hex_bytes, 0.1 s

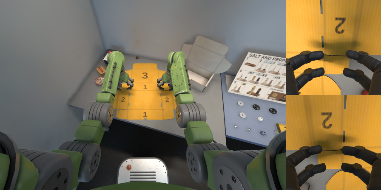R 160 682 500, -6 100 0, -100 -6 1, 34, tips 18 -28 135, 18 22 128, -18 22 128, -18 -22 128. L -127 682 501, 6 100 0, -100 6 1, 39, tips 19 30 137, 18 -25 129, -18 -25 129, -18 27 130. Base. Head 0 57. Camera 731, 0 84 54, 100 0 0

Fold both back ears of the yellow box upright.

7D27DA804800800800B238008268028007E57FC8007E57FC8008167FD7D0828801800800800A728007E07D2800800800800800800800800800800800800800800
